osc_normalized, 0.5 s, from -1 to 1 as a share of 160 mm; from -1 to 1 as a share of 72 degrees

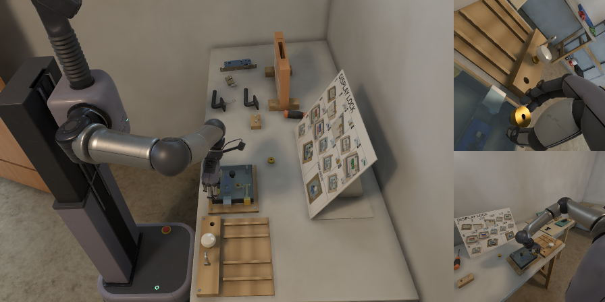R 394 -118 863, 0 0 -100, -22 -98 0, 30, tips 13 18 104, 20 61 105, 6 61 105, -8 34 55. Base. Camera 525 -853 1778, -8 71 -70, 100 2 -9

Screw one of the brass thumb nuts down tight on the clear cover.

[0.001, 0.003, 0.000, 0.002, -0.002, 0.794, 0.25, 0.000, 0.000, 0.000, 0.000, 0.000, 0.000, 0.000, 0.000, 0.000, 0.000, 0.000, 0.000, 0.000, 0.000, 0.000]
